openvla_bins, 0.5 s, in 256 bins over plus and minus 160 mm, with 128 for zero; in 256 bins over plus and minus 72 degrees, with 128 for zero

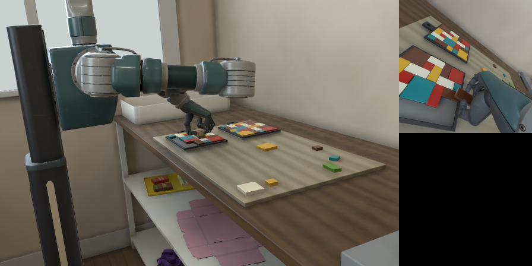R 4 10 1311, 7 96 25, 97 -13 20, 11, tips 18 29 107, 18 64 108, 7 45 62, -10 43 56, -22 42 51. Base. Camera 400, -7 -96 -25

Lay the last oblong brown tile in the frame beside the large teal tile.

70 122 187 127 113 124 0 128 128 128 128 128 128 128 128 128 128 128 128 128 128 128 128 128 128
